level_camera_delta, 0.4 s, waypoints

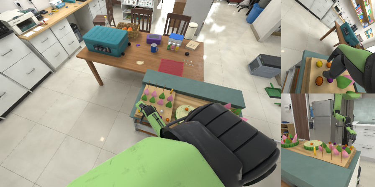R 8 792 339, 18 97 15, -67 0 75, 22, tips 15 22 124, 15 73 125, 6 43 74, -10 41 66. Base. Head -28 58. Camera 896, 0 85 53, 100 0 0

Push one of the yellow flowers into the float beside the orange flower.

R482512498500498502500t500500500i500499500m500500500r500500500 B500500500
